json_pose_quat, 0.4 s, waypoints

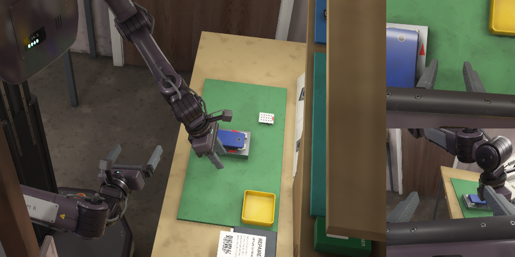R 381 26 176, -28 96 -7, 90 29 32, 110. L 518 217 59, 42 22 -88, 44 -90 -1, 42. Base. Camera 1054 -736 1369, -37 56 -74, 82 58 3
{"right": {"position": [0.381, 0.026, 0.176], "rotation": [0.473, -0.338, -0.649, -0.491], "gripper": 0.110}, "left": {"position": [0.518, 0.217, 0.059], "rotation": [0.058, -0.944, -0.220, -0.238], "gripper": 0.042}, "base": [0.000, 0.000, 0.000]}

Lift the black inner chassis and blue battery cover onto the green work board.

{"right": {"position": [0.382, 0.026, 0.175], "rotation": [0.473, -0.339, -0.649, -0.490]}, "left": {"position": [0.516, 0.222, 0.072], "rotation": [0.064, -0.944, -0.219, -0.238], "gripper": 0.056}, "base": [0.000, 0.000, -0.001]}
